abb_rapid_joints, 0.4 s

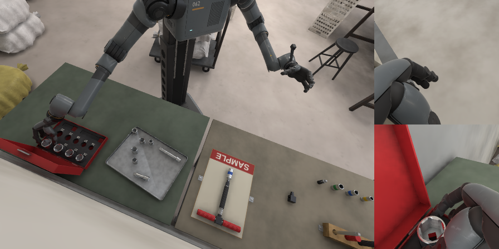R joints -18 38 36 62 7 -41 107, 213 -863 38, 53 -27 -81, -57 -82 -10, 26, tips 17 16 124, 26 73 125, 6 45 63, -14 43 56. L joints -6 50 -15 108 8 25 125, 559 233 342, 27 -95 17, -93 -31 -20, 96, tips 17 13 122, 29 -106 123, 6 -107 125, -18 -107 121. Torso joints 735. Base. Camera 767 -516 854, -37 32 -87, 49 87 11
T_ROB_R: MoveAbsJ [-17.6,38.0,35.7,61.8,7.2,-40.7,107.4], vmax, fine, tool0;
T_ROB_R: g_MoveTo 26.2;
T_ROB_R: Set_thumb [16.8,16.2,123.6];
T_ROB_R: Set_index [25.9,72.9,125.0];
T_ROB_R: Set_middle [5.6,45.1,63.5];
T_ROB_R: Set_ring [-13.6,43.1,55.9];
T_ROB_L: MoveAbsJ [-6.2,49.8,-14.7,107.8,8.3,24.7,125.2], vmax, fine, tool0;
T_ROB_L: g_MoveTo 96.0;
T_ROB_L: Set_thumb [16.8,12.6,122.0];
T_ROB_L: Set_index [29.1,-105.9,123.5];
T_ROB_L: Set_middle [5.6,-106.9,124.6];
T_ROB_L: Set_ring [-18.0,-107.0,121.0];
Set_torso [734.6];
Set_base [0.0,0.0,0.0];

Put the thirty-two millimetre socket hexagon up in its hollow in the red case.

T_ROB_R: MoveAbsJ [-17.6,38.1,35.7,61.8,7.3,-40.8,107.3], vmax, fine, tool0;
T_ROB_R: g_MoveTo 31.8;
T_ROB_R: Set_thumb [16.9,13.9,123.6];
T_ROB_R: Set_index [26.5,76.9,124.5];
T_ROB_R: Set_middle [5.6,44.0,70.7];
T_ROB_R: Set_ring [-13.6,40.9,63.1];
